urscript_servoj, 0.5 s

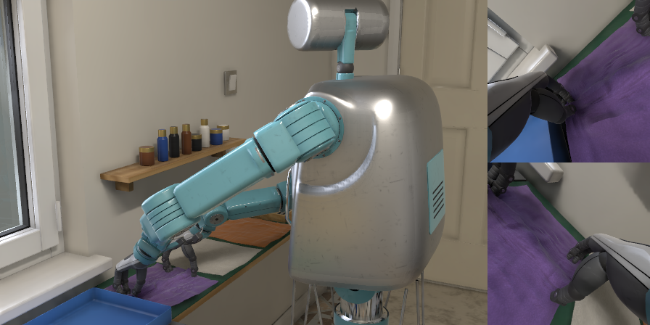R joints 39 8 -55 69 1 -61 55, 547 -61 15, 1 -1 -100, 100 -1 1, 70, tips 15 2 124, 21 85 125, 4 89 125. L joints 61 24 -92 72 23 -49 76, 564 133 16, 0 0 -100, -100 1 0, 0, tips 16 -48 121, 20 -62 125, 4 -57 123. Torso joints 339. Base. Camera -358 1262 678, 46 -86 -21, -89 -47 -1
servoj([0.6887, 0.1399, -0.9587, 1.2079, 0.0231, -1.0646, 0.9574]) # right
rq_move(69) # right
set_thumb([0.015, 0.002, 0.124]) # right
set_index([0.021, 0.085, 0.125]) # right
set_middle([0.004, 0.089, 0.125]) # right
servoj([1.0714, 0.4176, -1.6056, 1.2530, 0.4092, -0.8628, 1.3280]) # left
rq_move(255) # left
set_thumb([0.016, -0.048, 0.121]) # left
set_index([0.020, -0.062, 0.125]) # left
set_middle([0.004, -0.057, 0.123]) # left
set_torso([0.339])
set_base([0.000, 0.000, 0.0000])

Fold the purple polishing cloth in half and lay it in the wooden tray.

servoj([0.6865, 0.1368, -0.9603, 1.1917, 0.0220, -1.0534, 0.9597]) # right
rq_move(172) # right
set_thumb([0.016, 0.031, 0.122]) # right
set_index([0.020, 0.065, 0.123]) # right
set_middle([0.004, 0.077, 0.124]) # right
servoj([1.0706, 0.4139, -1.6073, 1.2433, 0.4145, -0.8598, 1.3233]) # left
rq_move(254) # left
set_thumb([0.019, -0.064, 0.113]) # left
set_index([0.020, -0.046, 0.119]) # left
set_middle([0.004, -0.054, 0.122]) # left
set_base([0.000, 0.000, 0.0001])
